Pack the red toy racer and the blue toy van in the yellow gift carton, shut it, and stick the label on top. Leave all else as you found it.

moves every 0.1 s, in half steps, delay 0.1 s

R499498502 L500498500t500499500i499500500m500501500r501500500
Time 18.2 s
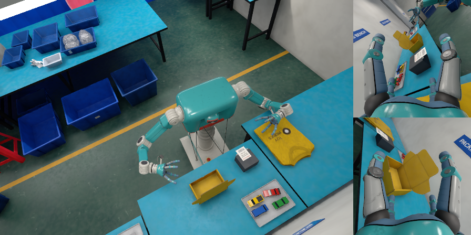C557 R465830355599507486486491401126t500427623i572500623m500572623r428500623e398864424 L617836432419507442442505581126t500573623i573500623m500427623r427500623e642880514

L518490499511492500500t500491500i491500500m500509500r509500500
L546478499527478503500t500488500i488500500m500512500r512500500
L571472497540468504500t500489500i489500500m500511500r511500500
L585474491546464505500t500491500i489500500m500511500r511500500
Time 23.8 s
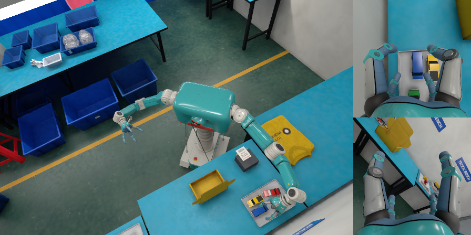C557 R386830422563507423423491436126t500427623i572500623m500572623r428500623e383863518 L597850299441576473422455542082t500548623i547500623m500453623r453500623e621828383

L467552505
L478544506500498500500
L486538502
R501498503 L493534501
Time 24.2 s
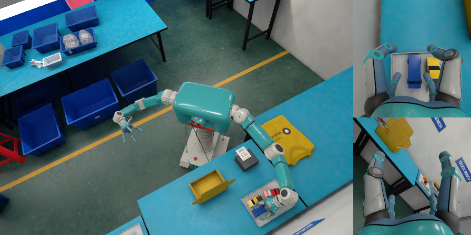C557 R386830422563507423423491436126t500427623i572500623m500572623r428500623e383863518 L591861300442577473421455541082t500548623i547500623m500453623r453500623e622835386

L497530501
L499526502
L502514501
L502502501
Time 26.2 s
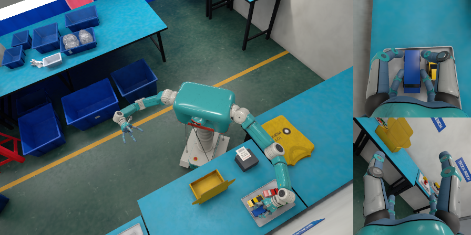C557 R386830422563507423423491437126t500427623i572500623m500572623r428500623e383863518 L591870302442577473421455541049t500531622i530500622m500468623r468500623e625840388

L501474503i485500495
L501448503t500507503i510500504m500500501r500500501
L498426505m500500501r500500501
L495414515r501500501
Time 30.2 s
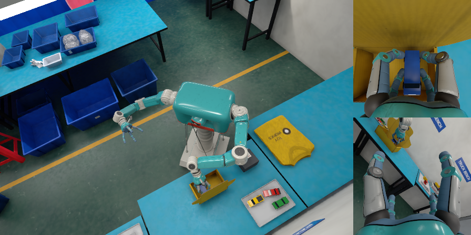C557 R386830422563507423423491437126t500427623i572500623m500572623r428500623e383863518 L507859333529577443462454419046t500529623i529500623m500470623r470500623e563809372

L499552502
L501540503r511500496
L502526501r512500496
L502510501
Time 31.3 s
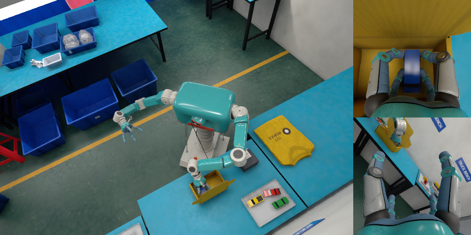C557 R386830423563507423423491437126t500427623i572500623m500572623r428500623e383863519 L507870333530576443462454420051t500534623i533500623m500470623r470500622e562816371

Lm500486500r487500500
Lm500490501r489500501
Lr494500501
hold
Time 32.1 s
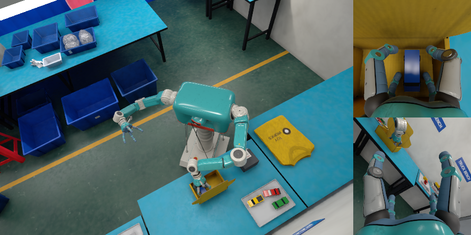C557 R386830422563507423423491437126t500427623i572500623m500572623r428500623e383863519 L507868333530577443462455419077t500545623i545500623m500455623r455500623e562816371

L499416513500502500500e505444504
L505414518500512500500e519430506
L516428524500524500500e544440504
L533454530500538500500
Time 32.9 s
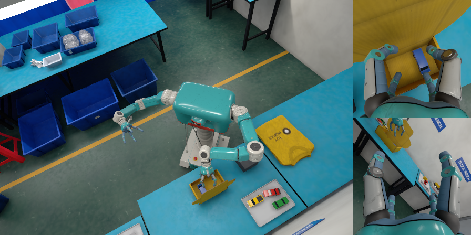C557 R386830422563507423423491436126t500427623i572500623m500572623r428500623e383864518 L516846343502576435431454443077t500545623i545500623m500455623r455500623e583798373

L548492534500556500500
L551492533500556500500
L553490532501556498500
L557490529503556499500
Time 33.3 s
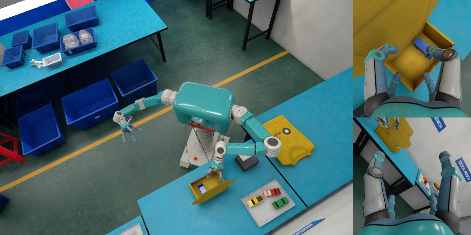C557 R386830422563507423423491436126t500427623i572500623m500572623r428500623e383863518 L526845350475576440414454477077t500545623i545500623m500455623r455500623e608799379

L561492529502558501500
L569492528502558501500
L572492525500556500500
L572492521500552500500
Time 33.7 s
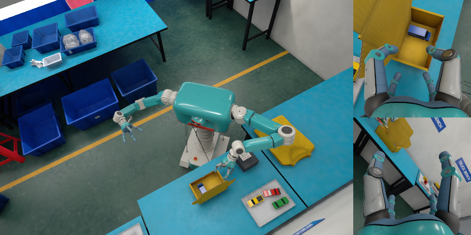C557 R386830423563507423423491436126t500427623i572500623m500572623r428500623e383863518 L540843357453577457412455515077t500545623i545500623m500455623r455500623e632798396

L573492519500548500500
L578494512500546500500
L583498504500544500500
L589500498502542501500
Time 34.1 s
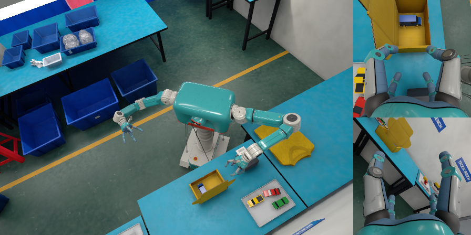C557 R386830423563507423423491436126t500427623i572500623m500572623r428500623e383863518 L556843360441577475422455544077t500545623i545500623m500455623r455500623e644795415

L595506483502534501500
L600512466499524502500
L601518450499516502500
L596520442
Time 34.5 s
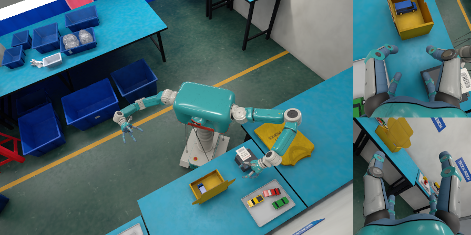C557 R386830423563507423423491437126t500427623i572500623m500572623r428500623e383863518 L577845355436576488434454559077t500545623i545500623m500455623r455500623e647794423

L595520439
L595522437499502497500
L595522437498504499500
L593522438
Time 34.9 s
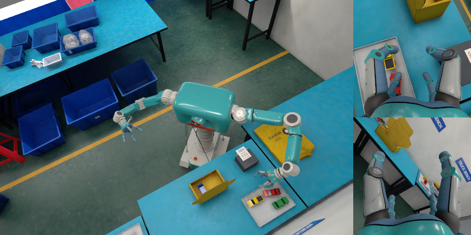C557 R386830423563507423423491437126t500427623i572500623m500572623r428500623e383863518 L598850341436577490436454561077t500545623i545500623m500455623r455500623e646797418

L582516447e480518452
L566512459
L536504477
hold
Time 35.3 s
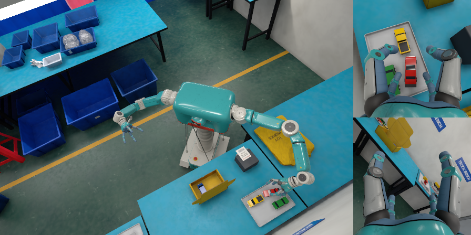C557 R386830423563507423423491437126t500427623i572500623m500572623r428500623e383864518 L614854331436576491436454562077t500545623i545500623m500455623r455500623e642801408

hold
hold
L491518500t500503500i503500500m500498500r498500500
L483538499
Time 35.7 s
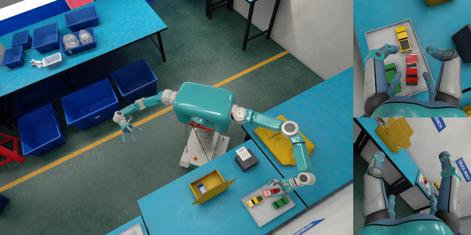C557 R386830423563507423423491437126t500427623i572500623m500572623r428500623e383864518 L615854331436576490436455562077t500545623i545500623m500455623r455500623e642802407

L482546501m500498500
L488540501
L495534502r499500500
L497530501
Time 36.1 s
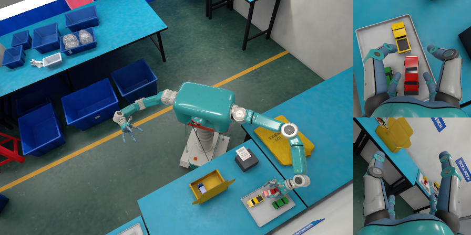C557 R386830423563507423423491437126t500427623i572500623m500572623r428500623e383864518 L612864330436576490436455562081t500548623i547500623m500453623r453500623e641804406

L500528500
L500524500
L502514501
hold
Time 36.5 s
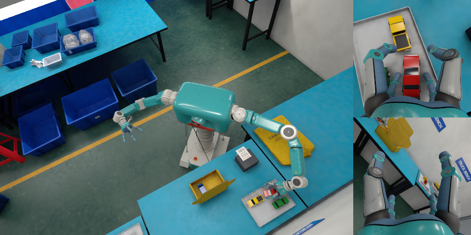C557 R386830422563507423423491437126t500427623i572500623m500572623r428500623e383864518 L611870330436577491436454562082t500548623i547500623m500453623r453500623e641806404

hold
hold
L502500501t500491500i491500500m500509500r508500500
L504500500t500488500i488500500m500512500r512500500
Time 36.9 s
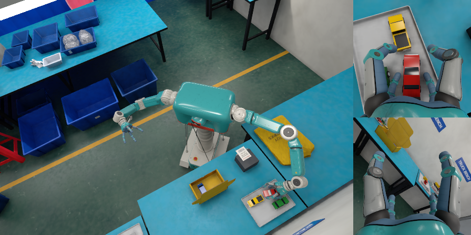C557 R386830422563507423423491437126t500427623i572500623m500572623r428500623e383864518 L611871330436577490436455562081t500548623i547500623m500453623r453500623e641806404

L506502501t500488500i488500500m500512500r512500500
L506502501t500488500i488500500m500512500r512500500
L506502501t500497499i496500499m500504499r504500499
L504502500t500494499i491500498m500509498r510500498
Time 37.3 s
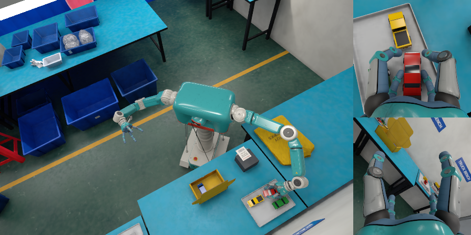C557 R386830423563507423423491437126t500427623i572500623m500572623r428500623e383864518 L613872330436577490436455562054t500533623i534500623m500465623r465500623e641807404

Lt500492497i486500495m500516495r516500495
L502496501t500489497i483500495m500519494r520500494
L502474501r519500494
L499448502i494500498
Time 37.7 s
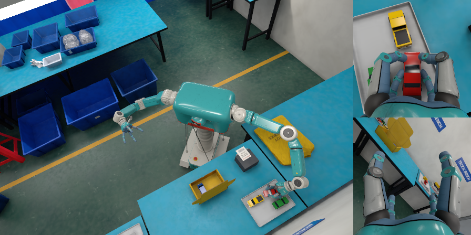C557 R386830422563507423423491437126t500427623i572500623m500572623r428500623e383864518 L613872330436577491436455562044t500524620i520500619m500467622r467500623e641807403

L496426505r518500494
L486416511t500501500i502500501m500516495r516500495
L459434534501496498500t500502501i503500502m500515496r515500496
L429458556501494498500t500503501i505500502m500513496r513500496
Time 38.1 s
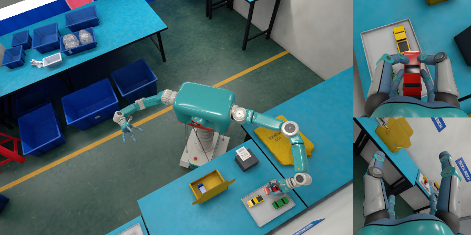C557 R386830422563507423423491437126t500427623i572500623m500572623r428500623e383864518 L611856332437577490436455562042t500522620i517500618m500467622r467500623e642802407

L412476571500492500500
L407486573500492500500i502500500
L404492574500492500500t500499499i498500499m500515495r516500495
L402492573500492500500t500498499i496500499m500517495r518500495
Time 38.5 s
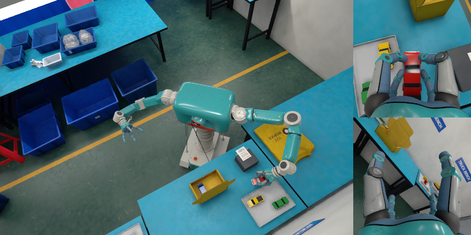C557 R386830422563507423423491437126t500427623i572500623m500572623r428500623e383864518 L592852347438577486431456558044t500525620i521500619m500467622r467500623e647796420

L398492569503486499500t500497499i496500498m500518494r518500494
L396494557503480499500i497500499
L405496537500474500500
L415498519500468500500t500501500i501500500m500517494
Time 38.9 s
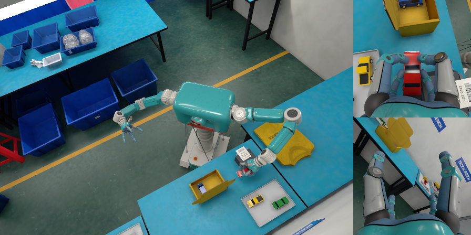C557 R386830423563507423423491437126t500427623i572500623m500572623r428500623e383864518 L569851360441578479424456549041t500522619i517500618m500467622r467500623e648794425

L421498511502466501500i502500501m500516495r516500495
L429498502500462500500t500503501i503500501m500514496r514500496
L438498492500458500500t500502501e469512432
L442496488500454500500t500499500i499500500m500517495r517500495e460512423
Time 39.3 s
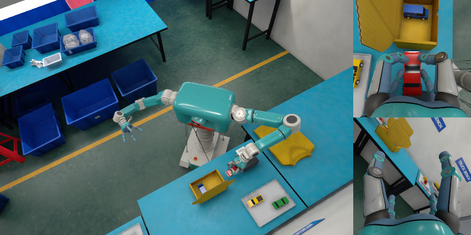C557 R386830423563507423423491437126t500427623i572500623m500572623r428500623e383864518 L553851361448578464415456527043t500524620i519500619m500467622r467500623e645797414

L445496482498448499500i498500499m500518494r518500494
L451498478497442501500t500498499
L456496476497440503500m500517495
L461496474499440502500t500501500i501500500m500516495r516500495
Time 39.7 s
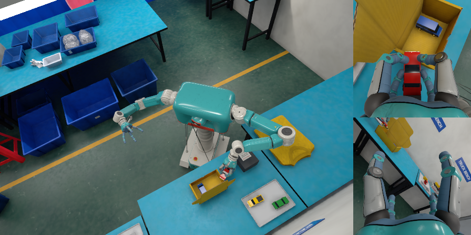C557 R386830422563507423423491437126t500427623i572500623m500572623r428500623e383863519 L541851356466577446411456493042t500522620i517500618m500467622r467500623e633800396

L466496474500440500500i501500501
L468496473498440499500
L470498474498440499500t500499500i499500500m500517495r517500495e401506447
L472498474500440500500m500518494r518500494e400504458
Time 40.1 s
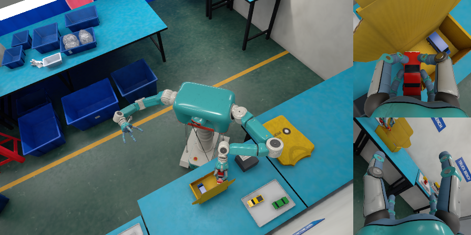C557 R386830422563507423423491437126t500427623i572500623m500572623r428500623e383863519 L534851350492577436423455455042t500523620i518500619m500467622r467500623e613804380

L473496473500440500500e407502468
L473498473498442499500m500517495e406502476
L472498474498444499500t500501500i501500500m500516495r516500495e412486485
L477498479498456499500t500502501i502500501m500515496r515500496e428478495
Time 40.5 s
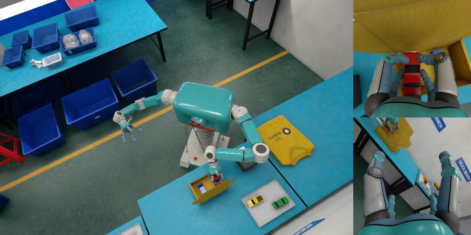C557 R386830422563507423423491437126t500427623i572500623m500572623r428500623e383863519 L528852344521577439450455426041t500522619i517500618m500467622r467500622e592805372

L487496490497476501500i503500501m500514496r514500496e463484499
L498496499i502500501m500515496r515500496
Lr515500495
Li499500500
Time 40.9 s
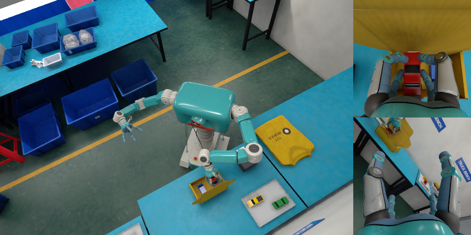C557 R386830422563507423423491437126t500427623i572500623m500572623r428500623e383863518 L526851342530576443462454419043t500524620i519500619m500467622r467500623e582802372

hold
Li499500500
L501512503i501500500r515500496e496500500
L501538503i501500500e494502499
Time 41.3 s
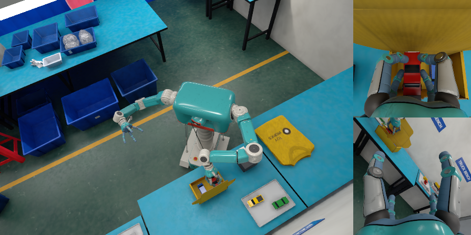C557 R386830422563507423423491437126t500427623i572500623m500572623r428500623e383863518 L526852342530576442462454420043t500524620i519500619m500467622r467500622e582802372

L499554502m500515496r514500496e493512497
L500556500
L502554501r515500496
L501552503
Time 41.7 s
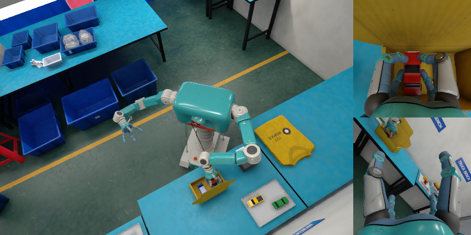C557 R386830422563507423423491437126t500427623i572500623m500572623r428500623e383863518 L526864342530576443462454420043t500524620i519500619m500467623r467500623e581804371

L501540503
L501528503
L499516502
hold
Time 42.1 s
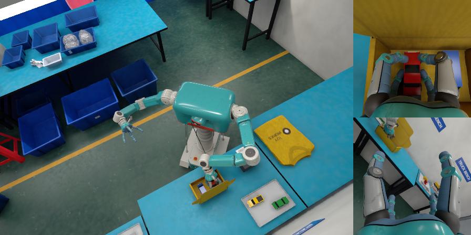C557 R386830422563507423423491437126t500427623i572500623m500572623r428500623e383863519 L526872342530576442462454420043t500524620i519500619m500467623r467500623e580810370

hold
hold
Lt500502501i503500501m500512497r512500497
Lt500510502i512500503m500502499r502500499
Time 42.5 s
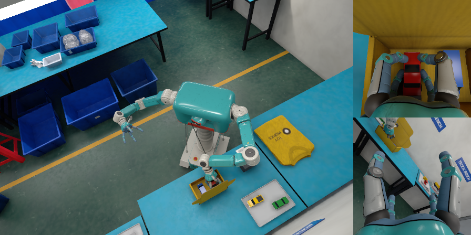C557 R386830423563507423423491437126t500427623i572500623m500572623r428500623e383863519 L526872342530576442462454420043t500524620i520500619m500467623r467500623e580810370

Lt500519503i522500504m500491501r491500501
Lt500519502i523500503m500488501r488500501
Lm500487501r487500501
L502498501500500500500m500492500r492500500
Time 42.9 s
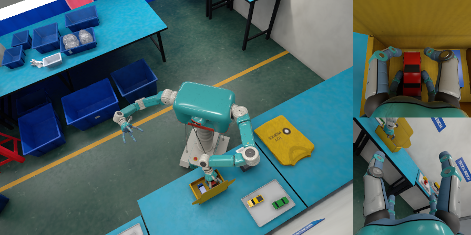C557 R386830422563507423423491437126t500427623i572500623m500572623r428500623e383863518 L526873342530576443462454420070t500542623i539500623m500459623r459500623e580811370

L502496501m500497500r497500500
hold
L499484502r499500500
L498464504
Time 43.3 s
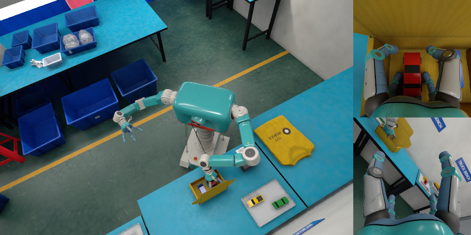C557 R386830422563507423423491437126t500427623i572500623m500572623r428500623e383863518 L526873342530576443462454419077t500545623i545500623m500455623r455500623e580811370

L497440507
L495420511
L496410520500506500500m500501500
L497412531500516500500e514430517
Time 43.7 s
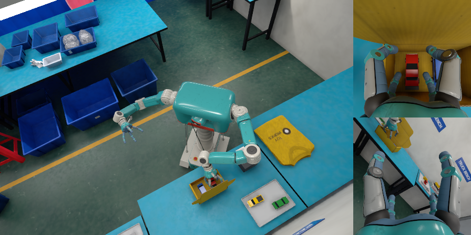C557 R386830422563507423423491437126t500427623i572500623m500572623r428500623e383863518 L525859343529576442462454420077t500545623i545500623m500454624r455500623e580804371

L498428549500530500500e525426522
L499448567500546500500e539446521
L501464572501552498500e546470516
L501470568500550500500e544480515
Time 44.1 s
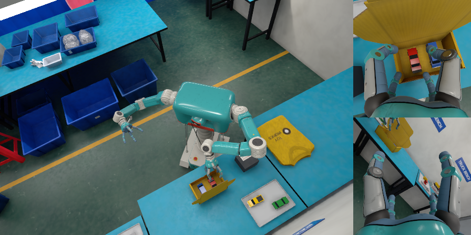C557 R386830422563507423423491436126t500427623i572500623m500572623r428500623e383863518 L524845355512576437441454433077t500545623i545500623m500455624r454500623e586791375

L499480548502534501500
L500490520502514501500
L500496504500504500500
hold
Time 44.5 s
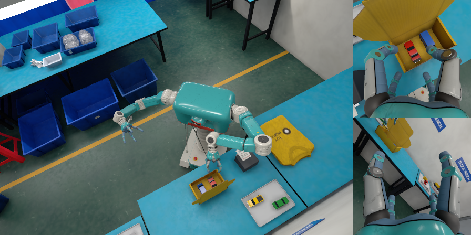C557 R386830422563507423423491436126t500427623i572500623m500572623r428500623e383863518 L524842363499576436429454447077t500545623i545500623m500455624r454500623e593788377

hold
B500500498
B502500491
B504500481
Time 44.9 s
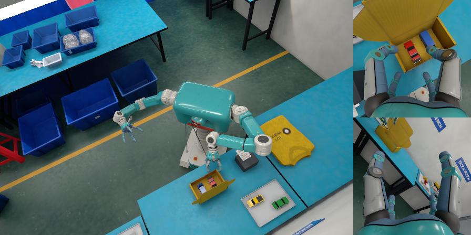C557 R385830423563507423423491437126t500427623i572500623m500572623r428500623e383863518 L524842363499576435428454447077t500545623i545500623m500455624r454500623e593788377

R499498502 B505500470
L499496502 B507499461
R499498502 B509497455
R498500499 B511496449
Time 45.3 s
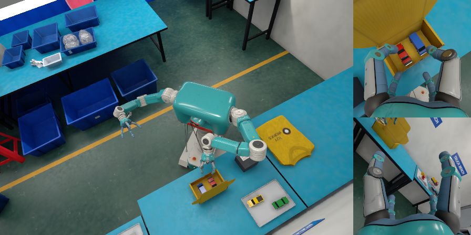C557 R380830433555507417417491444126t500427623i572500623m500572623r428500623e386863527 L512842360493576436424454454077t500545623i545500623m500455624r454500623e584788369

B512495444
L499498502 B513493442
R499498502 L497498501 B514491441
B514489440
